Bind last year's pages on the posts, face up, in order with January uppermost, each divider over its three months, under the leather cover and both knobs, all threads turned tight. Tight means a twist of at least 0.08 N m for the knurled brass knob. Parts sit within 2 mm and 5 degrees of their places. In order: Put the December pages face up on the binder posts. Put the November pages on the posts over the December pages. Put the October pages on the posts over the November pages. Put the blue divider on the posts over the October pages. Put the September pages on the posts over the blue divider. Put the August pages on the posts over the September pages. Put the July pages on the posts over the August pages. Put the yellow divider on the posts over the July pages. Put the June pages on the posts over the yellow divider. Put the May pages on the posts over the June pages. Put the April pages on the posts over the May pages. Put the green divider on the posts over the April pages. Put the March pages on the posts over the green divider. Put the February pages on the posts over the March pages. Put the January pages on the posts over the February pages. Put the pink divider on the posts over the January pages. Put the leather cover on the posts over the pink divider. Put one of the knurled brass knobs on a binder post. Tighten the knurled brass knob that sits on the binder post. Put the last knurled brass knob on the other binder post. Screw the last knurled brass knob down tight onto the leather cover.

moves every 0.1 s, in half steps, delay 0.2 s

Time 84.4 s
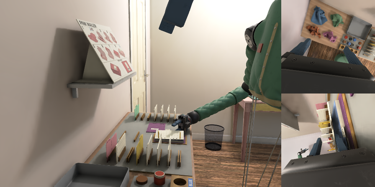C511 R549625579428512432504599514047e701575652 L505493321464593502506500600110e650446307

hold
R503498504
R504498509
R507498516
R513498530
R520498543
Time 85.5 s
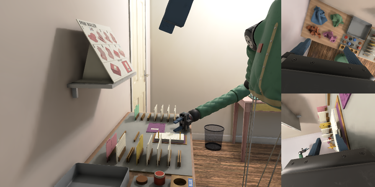C511 R553625590428512432504599514048e707570654 L505493321464593502506500600110e650446307

hold
hold
hold
R496496495503496504482
R488492489506492506500
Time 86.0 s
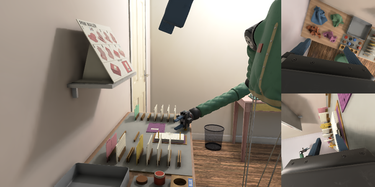C511 R555624594428512432504599514048e708568654 L505493321464593502506500600110e650447307

R472484476513486510500
R460476464518482512500
R454472456524478515500
R450472454524476518500
R450472454524474518500
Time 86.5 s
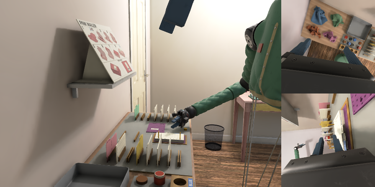C511 R548620588435515426495597524030e700568658 L505493321464593502506500600110e650447307

R452472455525474516500
R451470457525476516500
R451470457524476518500
R450474454524474518500
R449478456525474516500
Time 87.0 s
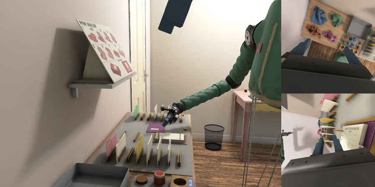C511 R534614575449524417473587541030e677565667 L505493321464593502506500600110e650446307

R451484457525476516500
R451488457524476518500
R451492457524476518500
R448494458525476516500
R449494456527476517500
